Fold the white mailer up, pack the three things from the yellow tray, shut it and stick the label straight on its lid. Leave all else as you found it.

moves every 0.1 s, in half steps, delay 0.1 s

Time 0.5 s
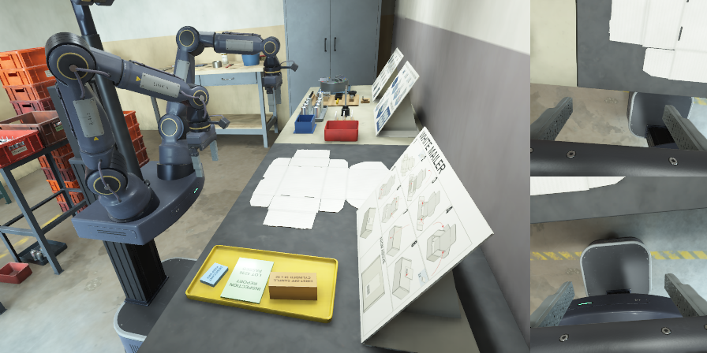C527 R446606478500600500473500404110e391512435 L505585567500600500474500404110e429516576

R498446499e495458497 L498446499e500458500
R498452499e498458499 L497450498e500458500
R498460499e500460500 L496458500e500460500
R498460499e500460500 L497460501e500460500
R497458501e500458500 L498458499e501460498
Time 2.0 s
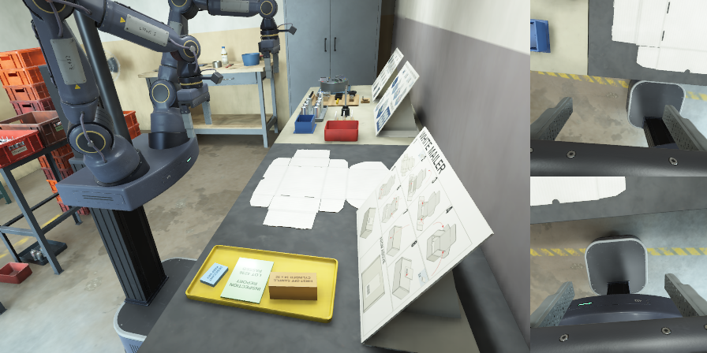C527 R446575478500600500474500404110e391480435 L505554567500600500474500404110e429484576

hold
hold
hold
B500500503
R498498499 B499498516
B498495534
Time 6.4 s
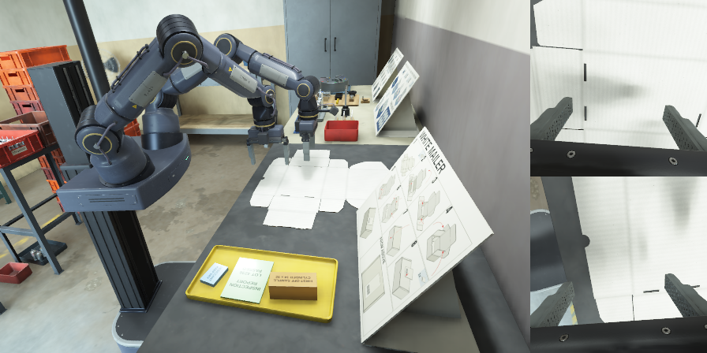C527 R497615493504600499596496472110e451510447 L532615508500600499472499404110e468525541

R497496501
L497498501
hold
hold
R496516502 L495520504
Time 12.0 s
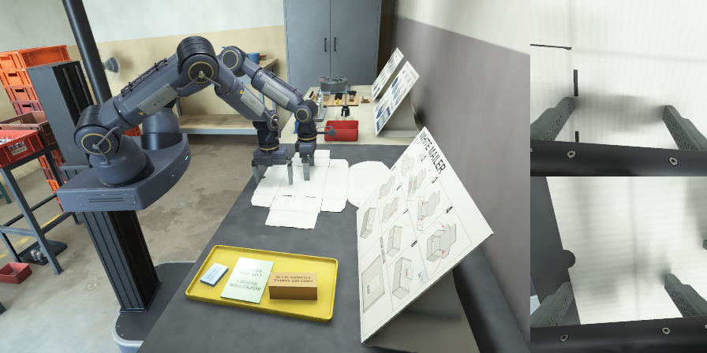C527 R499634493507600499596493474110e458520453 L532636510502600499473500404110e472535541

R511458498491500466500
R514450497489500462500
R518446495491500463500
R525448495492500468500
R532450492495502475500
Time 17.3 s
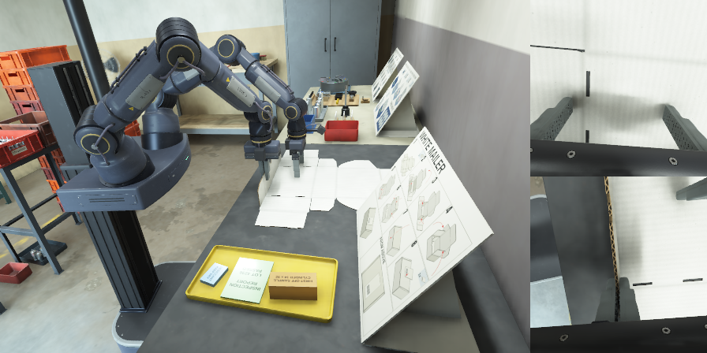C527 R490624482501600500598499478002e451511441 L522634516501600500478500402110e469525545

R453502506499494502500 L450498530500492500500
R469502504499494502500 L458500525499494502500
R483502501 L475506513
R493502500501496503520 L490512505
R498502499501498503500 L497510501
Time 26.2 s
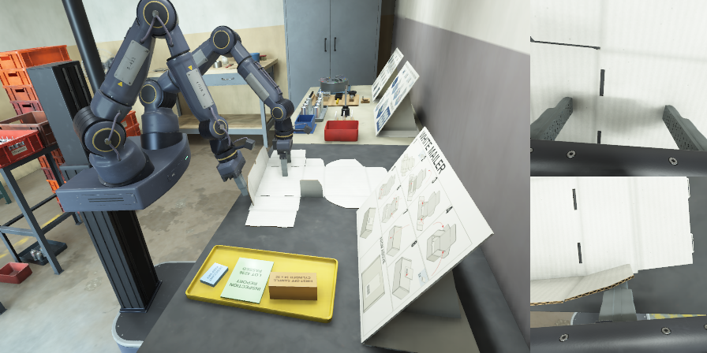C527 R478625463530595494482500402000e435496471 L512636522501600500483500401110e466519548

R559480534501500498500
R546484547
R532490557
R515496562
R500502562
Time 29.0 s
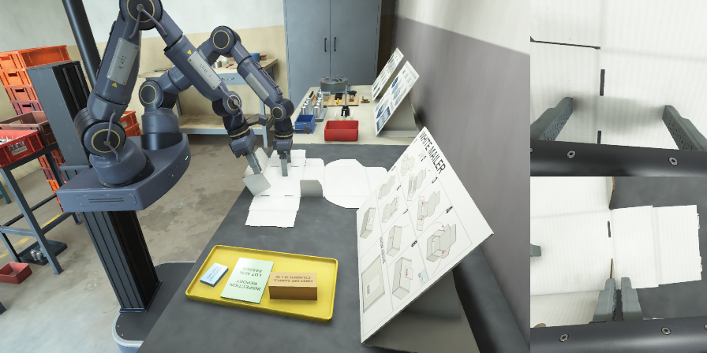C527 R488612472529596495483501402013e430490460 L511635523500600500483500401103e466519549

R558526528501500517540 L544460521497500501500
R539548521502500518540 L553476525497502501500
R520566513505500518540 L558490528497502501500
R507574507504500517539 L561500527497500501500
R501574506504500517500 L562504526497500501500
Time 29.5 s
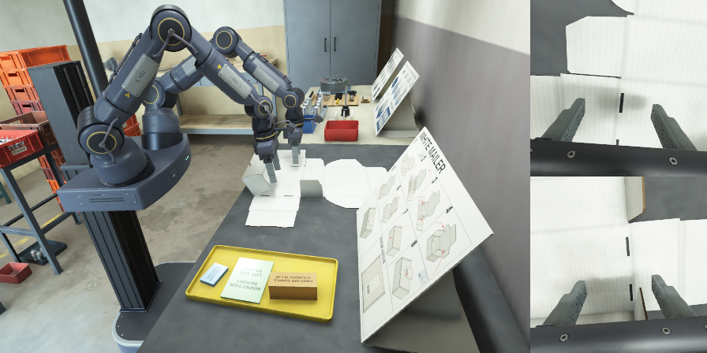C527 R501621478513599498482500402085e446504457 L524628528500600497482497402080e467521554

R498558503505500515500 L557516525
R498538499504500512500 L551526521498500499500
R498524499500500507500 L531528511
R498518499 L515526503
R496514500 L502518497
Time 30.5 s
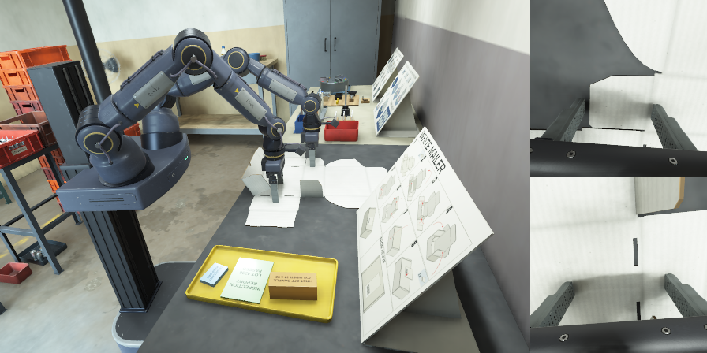C527 R501636479501600500482500402110e456517456 L539636533500600496483496402080e474537554

L495496485
L495488490494500501500
L495476490489500502500
L494466487482500502500
L493456481476500504500
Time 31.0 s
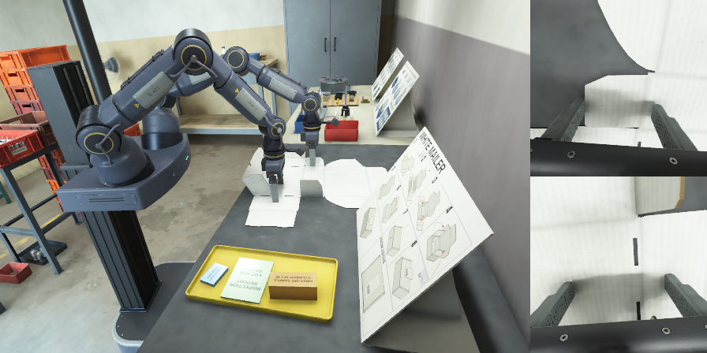C527 R501636479501600500482500402110e456517456 L538633532499600492483492402081e473535557

L493450474473500504500
L489448462475500505500
L488452449481500504500
L484466433493502503500
L482486421504502500500
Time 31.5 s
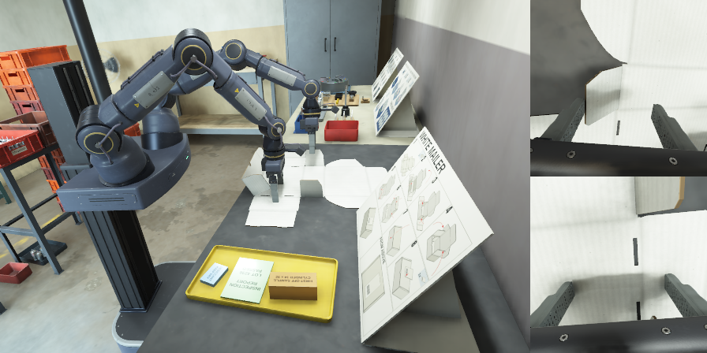C527 R501636479501600500482500402110e456517456 L538621527497597476483475405081e471531561

L482508414510500499500
L482532417513500499500
L485554428513502499500
L487568446513502499500
R492518497501500503500 L491572470511500498500
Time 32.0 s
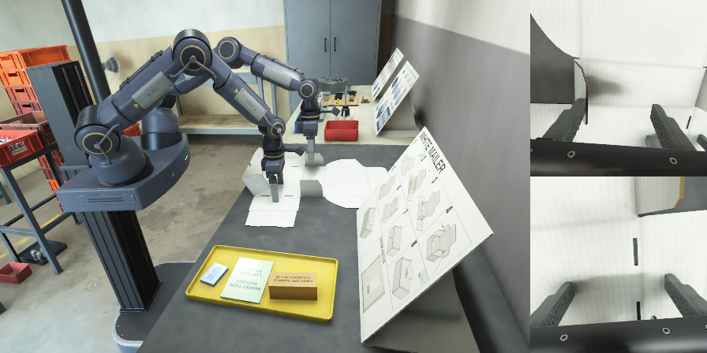C527 R501636479501600500482500402110e456517457 L534622506498600490482490402080e471532541

L492544471507500497500
L495524482
L497512491
hold
L498500499
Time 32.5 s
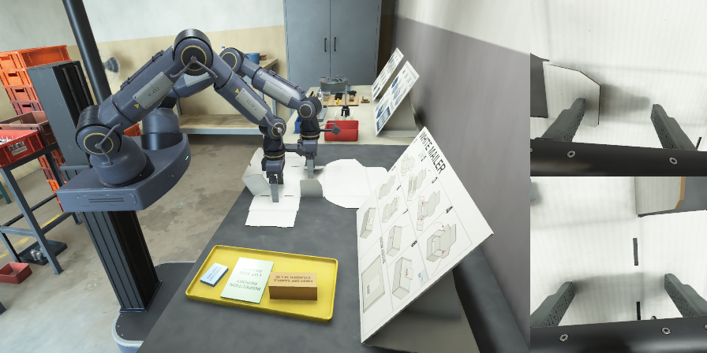C527 R501636479501600500482500402110e456517456 L533631501499600495482495402080e472536536

L498500499
hold
hold
hold
L498500499
hold
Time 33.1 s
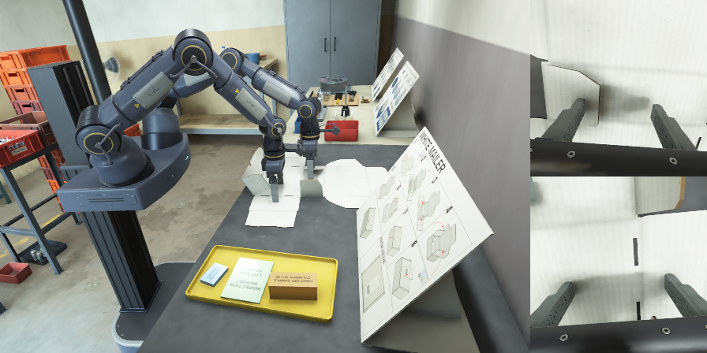C527 R501636479501600500482500402110e456517456 L533631501499600495482495402080e472536536

hold
L498500499
hold
hold
hold
L500464514
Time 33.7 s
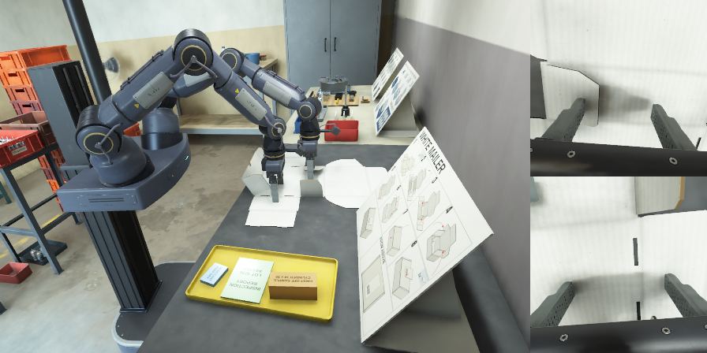C527 R501636479501600500482500402110e456517456 L533632501499600495482495402080e472536536

L504430531
L503420550
L498436563500500500460
L491450587500500496460
L479464603499500490460e469434578
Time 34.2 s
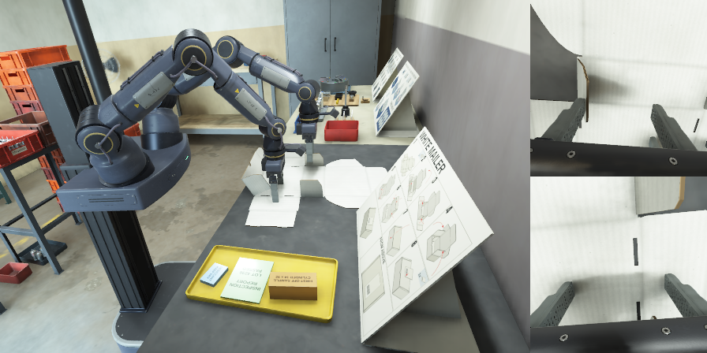C527 R501636479501600500482500402110e456517456 L533616513500600494482495402080e467522547

L461480604500500486500e459432581
L445490600500500486460
L429500592500500486460
L420506584501498484462
L414508578501498484500
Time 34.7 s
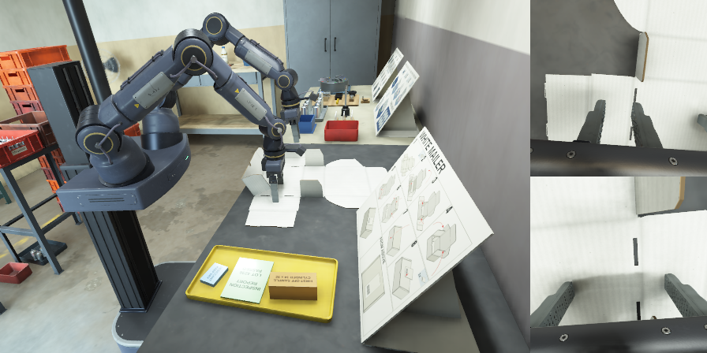C527 R501636479501600500482500402110e456517456 L522612538512599494482496402024e457506564

L410510577501500484500
L405516570501500484500
L403524554500500486500
L397532534500500486500
L396542509499500487500
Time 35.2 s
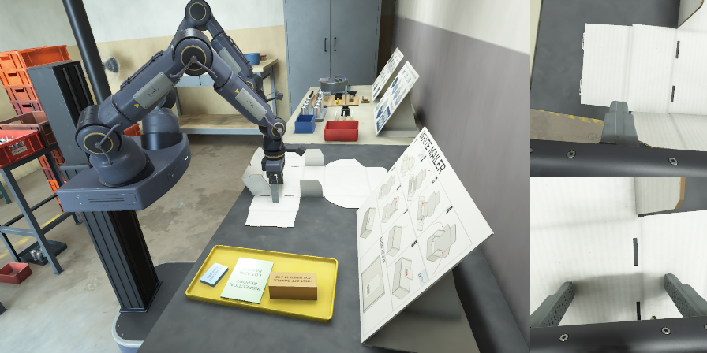C527 R501636479501600500482500402110e456517456 L495617558529595494482499402000e440493572

L420550472498500492500
L449552446500500496500
L484542440
L510526447
L536500471
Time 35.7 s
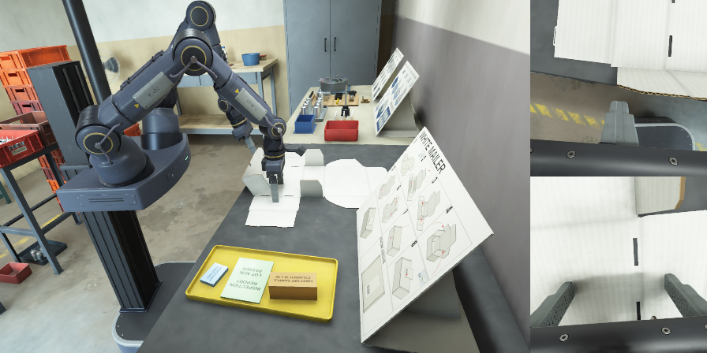C527 R501636479501600500482500402110e456517456 L480629550535594493482500402000e448497550

L555478493
L563470495
L560472481
L552476464
L544476450
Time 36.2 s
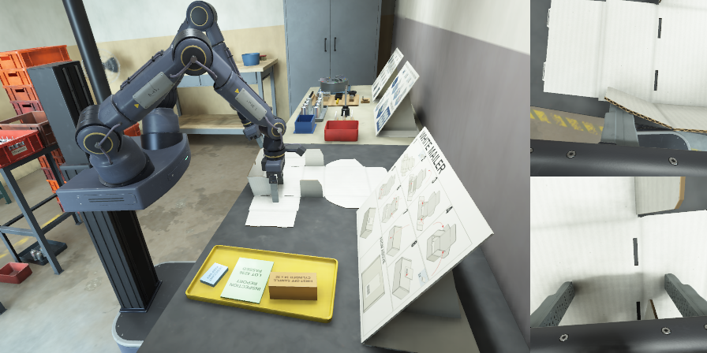C527 R501636479501600500482500402110e456517456 L494625545534594493482500402000e448497552

L529482437
L511490436
L495496437
L481502440
L472506448
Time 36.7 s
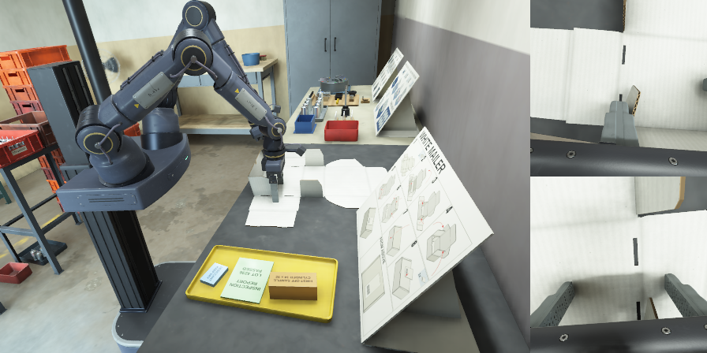C527 R501636479501600500482500402110e456517456 L500622529534594494482500402000e447496543

L467508462
L469510475
L474508485
L485504493
hold
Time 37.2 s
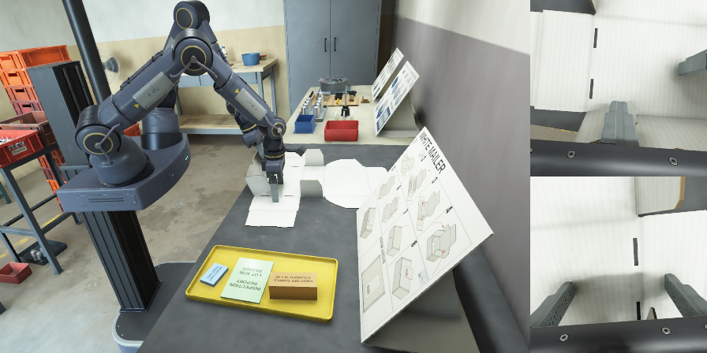C527 R501636479501600500482500402110e456517456 L492624520535594493482500402000e443497530

hold
L510488511
L521476526
L525466542
L521460552500498500540
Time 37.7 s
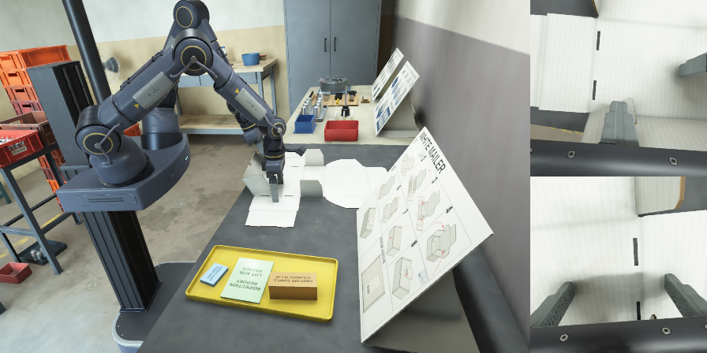C527 R501636479501600500482500402110e456517456 L495621523535594493482500402000e443494538

L507454555500500500540
L498452551500504500540
L519458526504524505540
L547466502508546510540
L561474490511562512540
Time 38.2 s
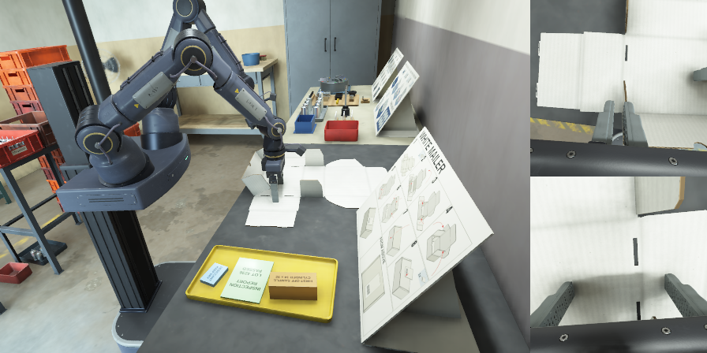C527 R501636479501600500482500402110e456517456 L500609534531595491470501405025e440491560

L564482486513568513540
L566490483512574515540
L566496483512576515540
L567500484514580516535
L566500483514580516500
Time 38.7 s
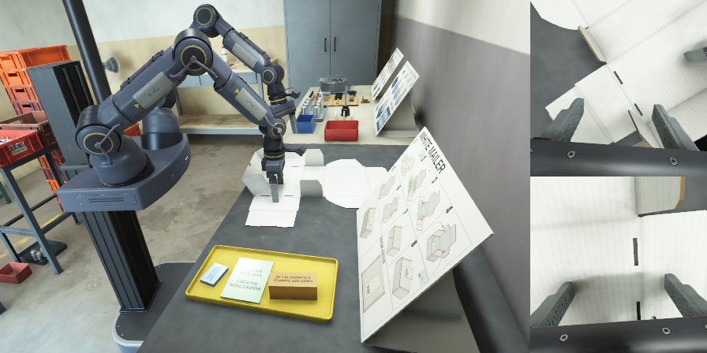C527 R501636479501600500482500402110e456517456 L516606531513598488422503438090e452503568

L563502484512574515500
L563508484513572513500
L552526486511566512500
L540546490510556511500
L522558495506534506500
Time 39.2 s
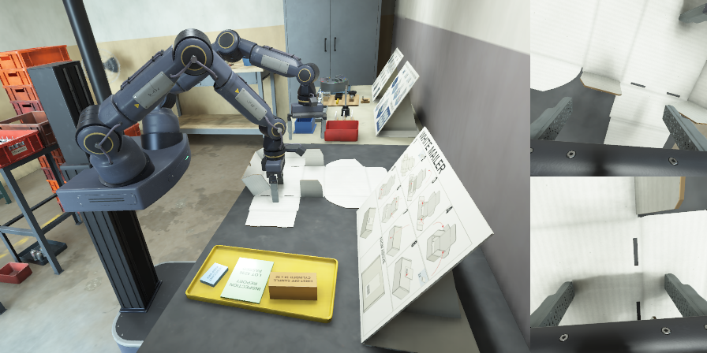C527 R501636479501600500482500402110e456517456 L533609526492600498400493503110e469526558

L508562498
L502552501
L497540501
L487520501501500498500
L479504503
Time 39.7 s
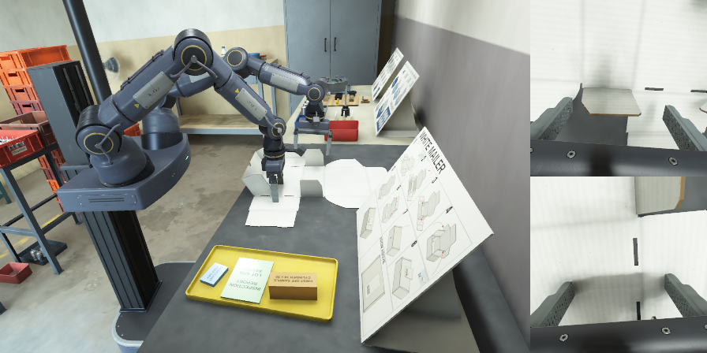C527 R501636479501600500482500402110e456517456 L536624526489599501402489517110e474538554

L476490504
L479482503
L473478504
L466476504
L458476506
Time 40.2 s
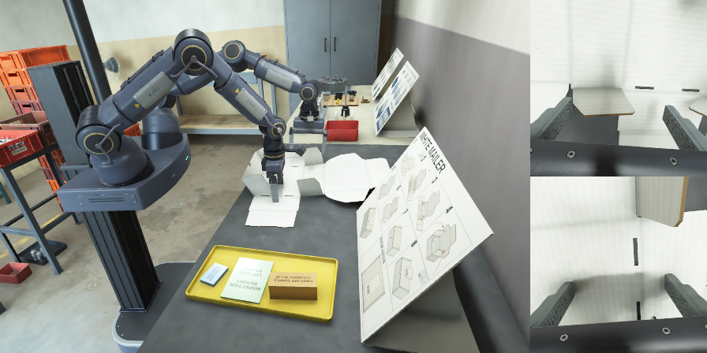C527 R501636479501600500482500402110e456517456 L531621527491600502402491517110e472531557

L450478508
L442484508
L440492509
L440500509
L441506510
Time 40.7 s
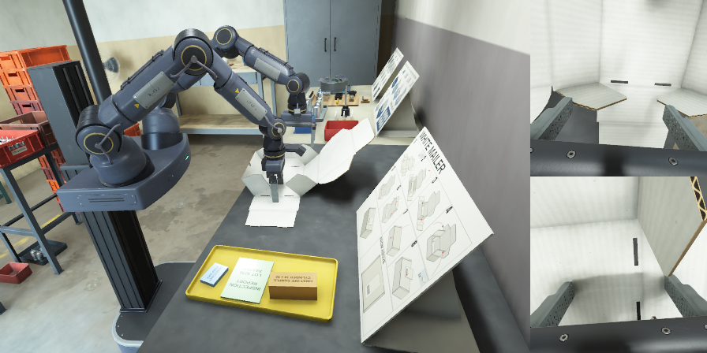C527 R501636479501600500482500402110e456517456 L519614529493600501402493517110e464517564

L446514510
L451518509
L457522508
L465524506501500506500
L475526505500500500500
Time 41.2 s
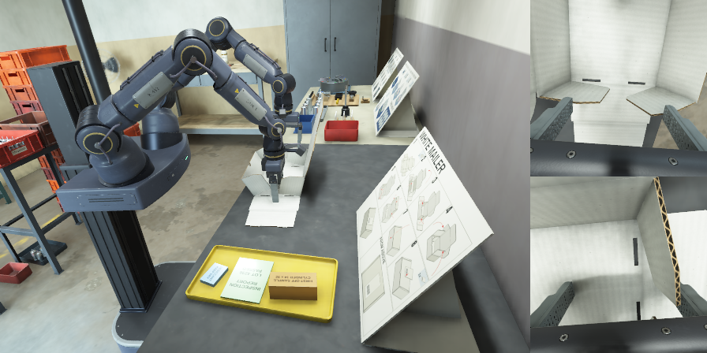C527 R501636479501600500482500402110e456517456 L508615531493600501402493517110e460511567

L483528504499500494460
L496528500498500489460
L509530497497500486460
L515530495497500486465
L512528496497500486500
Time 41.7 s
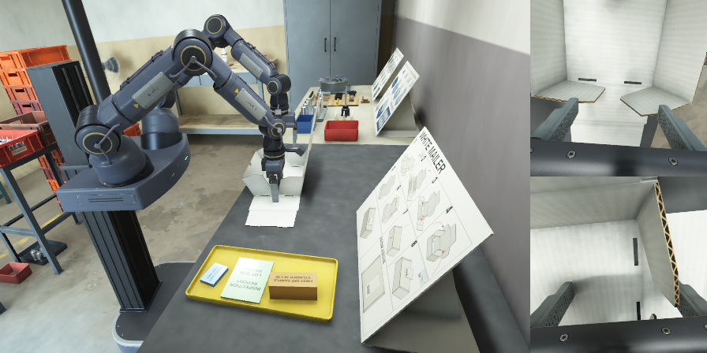C527 R501636479501600500482500402110e456517456 L508615531497600501402497518088e459510567

L507524497
R494514498 L498522499499500494480
R494494498 L493524500500498500500
R497466498
R501430498503500499500 L494516501
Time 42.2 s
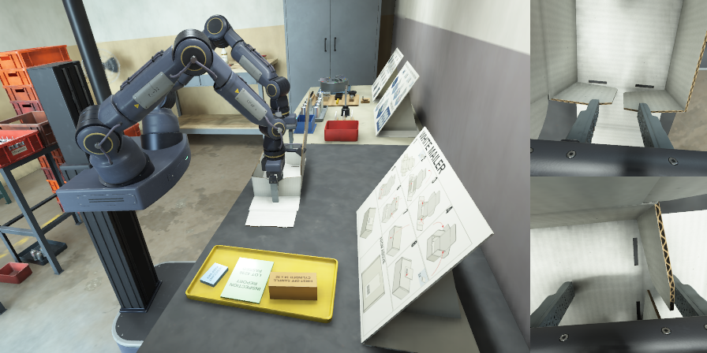C527 R501635478500600500482500402110e456517456 L511618530503600499402503518046e459510567

R501406498 L494518501
R500400488501500498500 L494522501501500503500
R496410473 L494524501
R491436444502500501500
R486460419 L493524500
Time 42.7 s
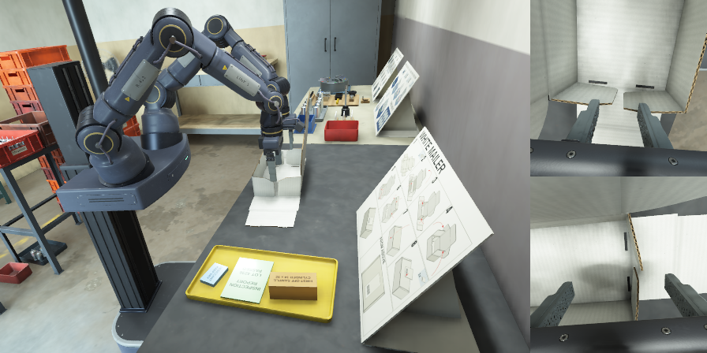C527 R501613476501600501482501402110e446504450 L511618530504600499402504518046e459510567

R483484405502500501500
R481498404
R480516406501500498500
R482534417
R488562442502500501500
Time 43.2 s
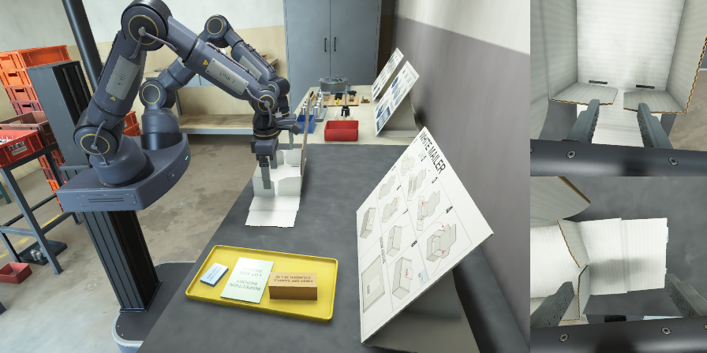C527 R496610449501600503482503402110e439499433 L511618530504600499402504518046e459510567

R493582470
R496580488
R499558497
R499532502
R499510502
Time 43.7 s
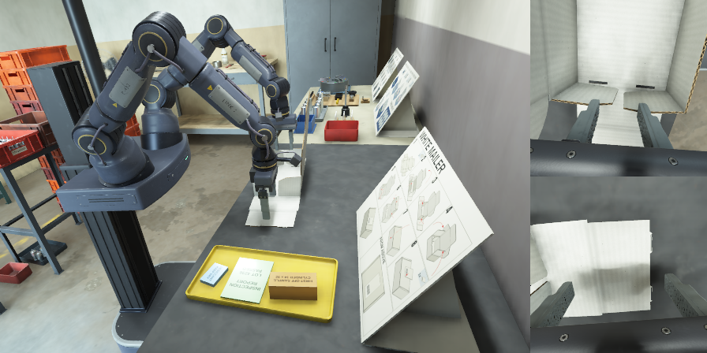C527 R495628443500600504483504402110e447509431 L511618530504600499402504518046e459510567

R497500501501500498500
hold
R500498500
hold
hold
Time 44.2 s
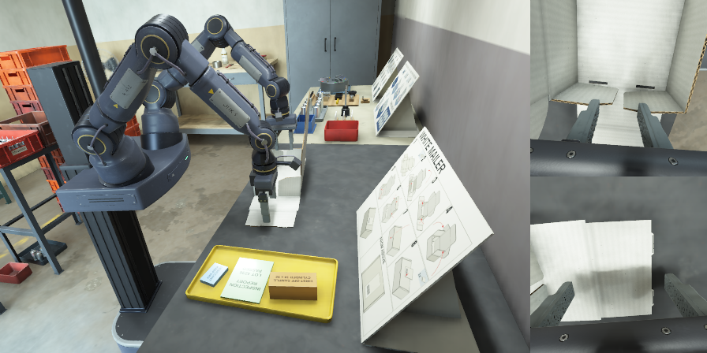C527 R495629443501600504483504402110e446508431 L511618530504600499402504518046e459510567

hold
R500498500
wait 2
R499500502
hold
R499506502
R501520503 L493524503
R501528503
R501530503
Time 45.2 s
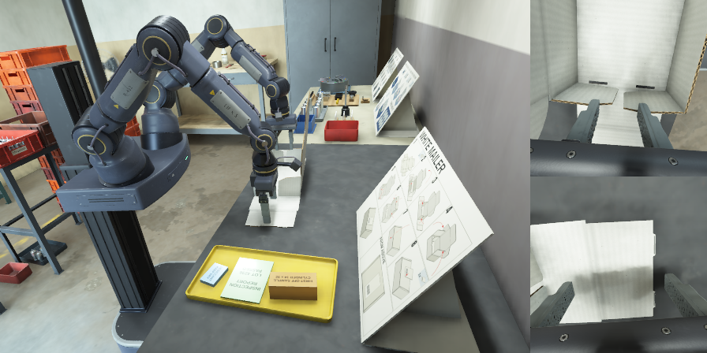C527 R495630443501600504483504402110e448510431 L511618530504600499402504518046e459510567

R501524503
R500518504
R500508507
R501502513
R501500517
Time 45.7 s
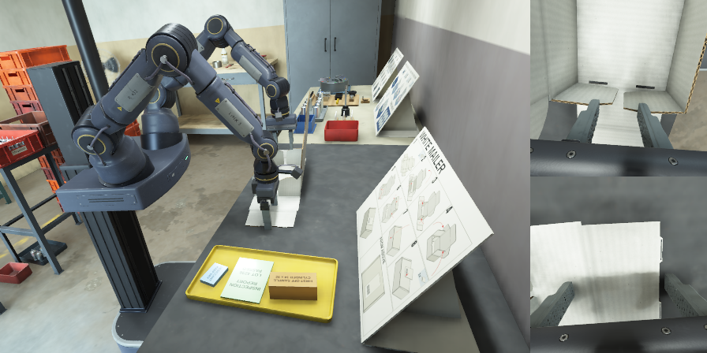C527 R495636444501600503482504402110e451513433 L511618530504600499402504518046e459510567

R501500517
R500498514
R500490514e496498495
R500482514e493492493
R500474514e489486495
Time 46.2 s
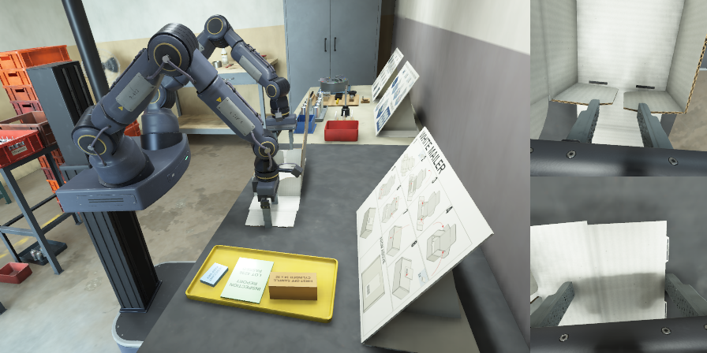C527 R495635445501600503482503402110e450512433 L511618530504600499402504518046e459510567

R501466520e484482495
R501456524508500498500e480478490
R503452533514500497500e478478483
R503452540518500498500
R506456549521500497500
